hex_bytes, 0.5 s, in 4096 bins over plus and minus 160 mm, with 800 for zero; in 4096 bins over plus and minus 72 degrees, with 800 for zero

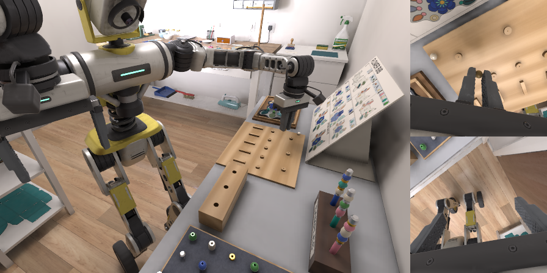R -227 220 272, 0 100 0, -73 0 -68, 110. L 281 386 639, 0 100 0, -91 0 -42, 12. Base. Camera 457, 0 56 83, 100 0 0

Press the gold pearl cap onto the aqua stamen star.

80080080080080080000035246B7FE8008057F1FFF800800800
